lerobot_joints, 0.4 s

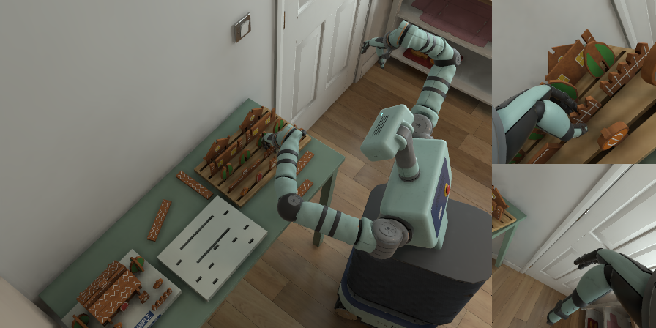R joints 113 122 -37 118 158 -143 113, 379 -412 294, 0 0 -100, 87 -50 0, 81, tips 13 -10 103, 18 89 104, 3 90 105. L joints 116 36 -79 85 89 -80 85, 640 -56 39, 0 0 -100, -94 33 0, 20, tips 13 -23 104, 18 -56 105, 4 -56 105. Torso joints 80. Base. Camera 223 1004 1647, 25 -50 -83, -92 -40 -4
{"right_j1.pos": 113.4, "right_j2.pos": 121.7, "right_j3.pos": -37.2, "right_j4.pos": 118.4, "right_j5.pos": 157.9, "right_j6.pos": -143.2, "right_j7.pos": 113.1, "right_grip.pos": 100, "right_thumb_x.pos": 12.6, "right_thumb_y.pos": -10.2, "right_thumb_z.pos": 103.3, "right_index_x.pos": 17.8, "right_index_y.pos": 89.0, "right_index_z.pos": 104.3, "right_middle_x.pos": 3.4, "right_middle_y.pos": 89.5, "right_middle_z.pos": 105.3, "left_j1.pos": 116.4, "left_j2.pos": 35.7, "left_j3.pos": -79.3, "left_j4.pos": 85.1, "left_j5.pos": 89.1, "left_j6.pos": -79.8, "left_j7.pos": 85.0, "left_grip.pos": 25, "left_thumb_x.pos": 12.7, "left_thumb_y.pos": -22.9, "left_thumb_z.pos": 104.2, "left_index_x.pos": 17.7, "left_index_y.pos": -55.8, "left_index_z.pos": 105.1, "left_middle_x.pos": 3.5, "left_middle_y.pos": -55.7, "left_middle_z.pos": 105.4, "t1.pos": 79.7, "forward.pos": 0.0, "left.pos": 0.0, "turn_left.pos": 0.0}

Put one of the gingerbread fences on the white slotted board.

{"right_j1.pos": 113.4, "right_j2.pos": 121.7, "right_j3.pos": -37.2, "right_j4.pos": 118.4, "right_j5.pos": 157.9, "right_j6.pos": -143.2, "right_j7.pos": 113.1, "right_grip.pos": 100, "right_thumb_x.pos": 12.6, "right_thumb_y.pos": -10.2, "right_thumb_z.pos": 103.3, "right_index_x.pos": 17.8, "right_index_y.pos": 89.0, "right_index_z.pos": 104.3, "right_middle_x.pos": 3.4, "right_middle_y.pos": 89.5, "right_middle_z.pos": 105.3, "left_j1.pos": 116.5, "left_j2.pos": 35.7, "left_j3.pos": -79.3, "left_j4.pos": 85.1, "left_j5.pos": 89.1, "left_j6.pos": -79.8, "left_j7.pos": 85.0, "left_grip.pos": 11, "left_thumb_x.pos": 12.8, "left_thumb_y.pos": -28.9, "left_thumb_z.pos": 104.2, "left_index_x.pos": 17.7, "left_index_y.pos": -49.2, "left_index_z.pos": 105.2, "left_middle_x.pos": 3.5, "left_middle_y.pos": -47.7, "left_middle_z.pos": 105.5, "t1.pos": 79.7, "forward.pos": 0.0, "left.pos": -0.1, "turn_left.pos": 0.0}
